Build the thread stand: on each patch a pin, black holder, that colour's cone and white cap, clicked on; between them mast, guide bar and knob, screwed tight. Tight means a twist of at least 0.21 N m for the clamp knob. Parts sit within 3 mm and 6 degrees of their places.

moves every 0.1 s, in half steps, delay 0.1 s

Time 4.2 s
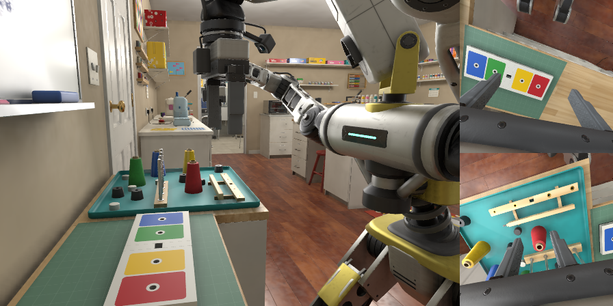C510 R492526486503600500511500401030e552490517 L498513367500600500530500405110e547470316

R540598500498536492500 L528498451
R538594500500536492500 L533500448
R526580493500536494500 L535500444
R509560486498538494500 L537500440
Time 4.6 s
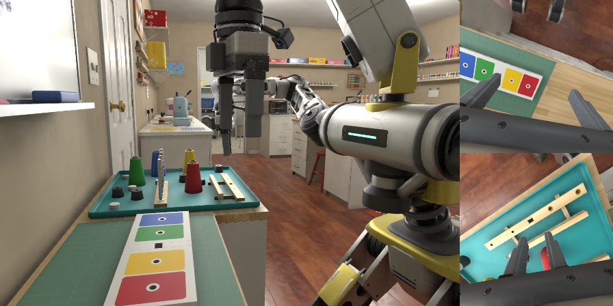C510 R500548485508600498483499401028e561490518 L504513357500600500531500405110e554471305

R483530475498538494500 L537500438e546510450
R462502466498536494500 L537500438e548510454
R450482464496530496500 L535500444e544512460
R446472463496526496500 L530500451
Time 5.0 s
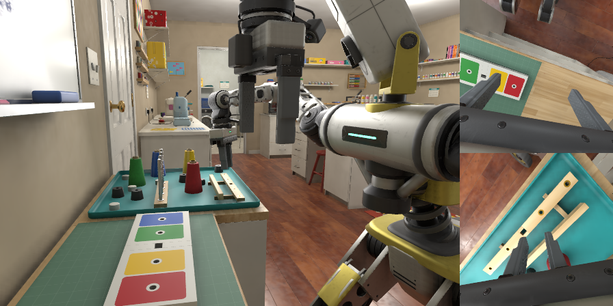C510 R498555480511599494456499410028e554494519 L513513344500600500531500405110e563473294

R448470465498524498500e428566498 L526500457
R459476472498520498500e442548493 L520500467
R469480480498516498500e463506488 L517500475
R471482483498514500500e477470485 L515500479
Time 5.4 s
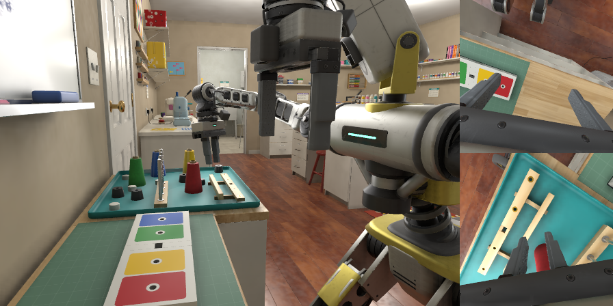C510 R487549473512599490441499419028e540506518 L518513334500600500530500405110e571476288

R469480478498512500500e481446479 L513500477
R469480478498512500500 L513500477
R455472470498520498500 L520500467
R436462459496530496500 L526498455
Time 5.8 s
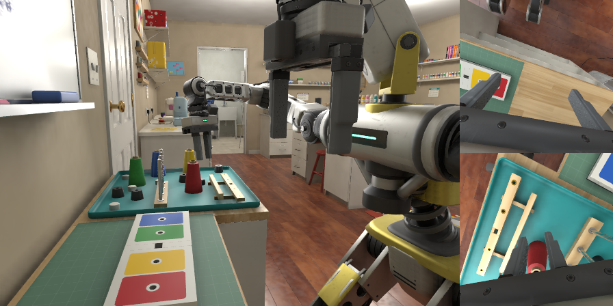C510 R481545469512598488433499426028e535496514 L521513329500600500530500405110e574478285

R424454448496536496500 L528500451
R421454446494536498500 L528500455
R420466448494534498500 L524500461
R420484448496532498500 L520500467
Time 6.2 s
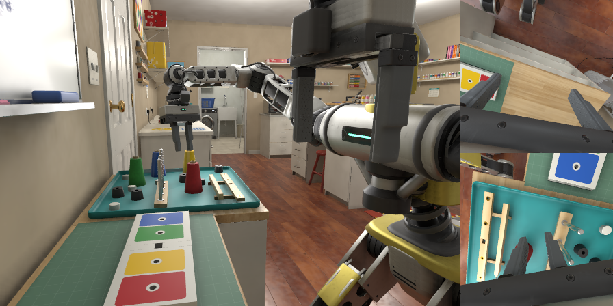C510 R465536459512598482417500444028e524481500 L527513319500600500531500405110e582483279

R434508459498522498500 L513500477
R457530474498510500500 L509500484
R481528489 L504500494
R494514500
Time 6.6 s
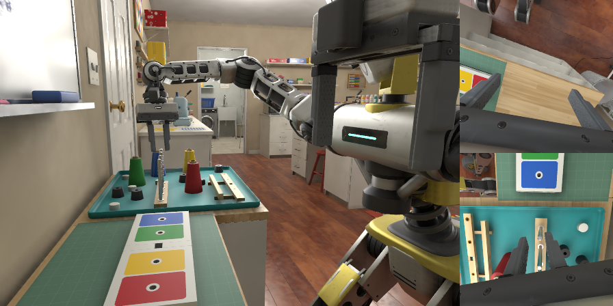C510 R452537450511597478409500459028e513479487 L530513314500600500531500405110e586486277

L502500500
R500500502
hold
R500498500500518500500
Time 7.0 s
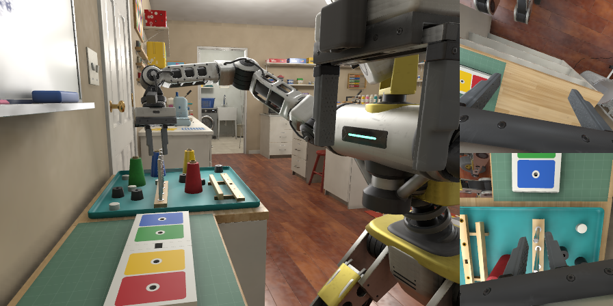C510 R451539450510597478409500459028e513480487 L531513314500600500530500405110e586486277

R500496500500544500500
R500496502500566500500
R498500502500578500500
R498502502500572500500
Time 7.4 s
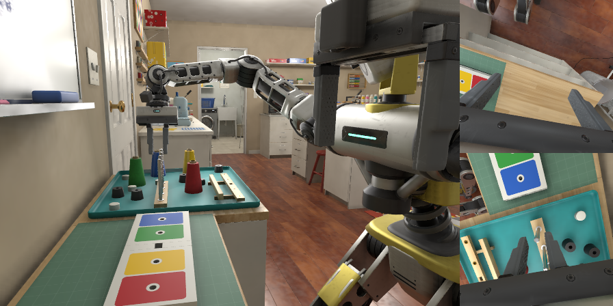C510 R451538450501597476400500495028e516478489 L531513314500600500531500405110e586486277

R500502502500558500500
R500502500500536500500
R500500500500514500500
R500500500
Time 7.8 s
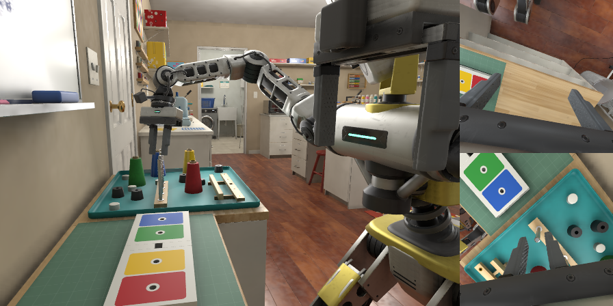C510 R450539450493597477405500531028e520474490 L531513314500600500531500405110e586486277

hold
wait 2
R500500500500506500500
R500500500500514500500
R500500500500514500500
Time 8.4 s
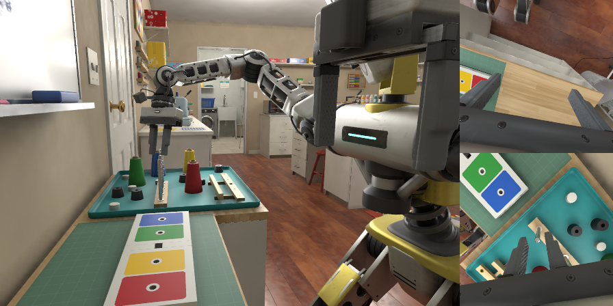C510 R450539450492597477406500534028e520474490 L531513314500600500531500405110e586486277

R500500500500512500500
hold
hold
R500530498
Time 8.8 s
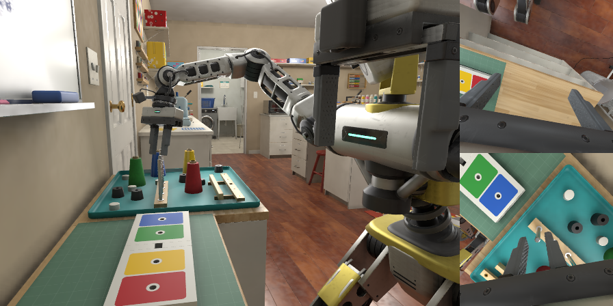C510 R450539450490597478409500540028e521473490 L531513314500600500531500405110e586486277

R500558498
R502564500
R500550502
R500532502
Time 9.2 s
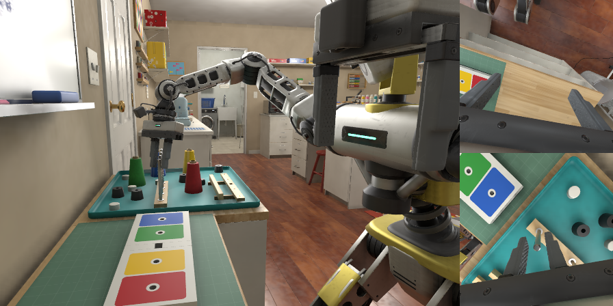C510 R451549450490597478408500540028e519475491 L531513314500600500531500405110e586486277

R500516500
hold
hold
R500500500500500500472
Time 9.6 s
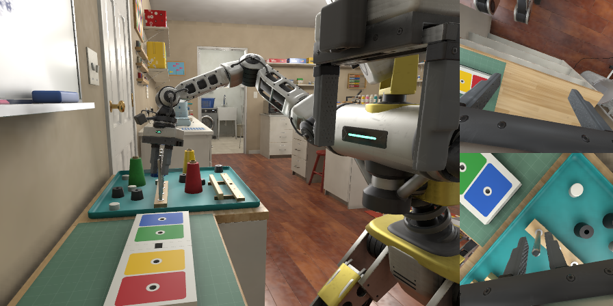C510 R451553450490597478408500540028e518477491 L531513314500600500531500405110e586486277

hold
hold
hold
R500496500
R500472498
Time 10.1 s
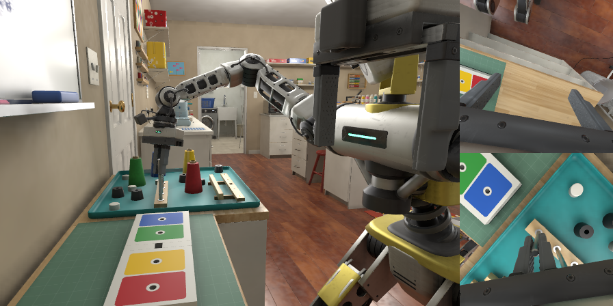C510 R451553450490597478408500540009e518477491 L531513314500600500531500405110e586486277

R502446490
R510442460e507480486
R515454429e495490484
R518470409e483496477
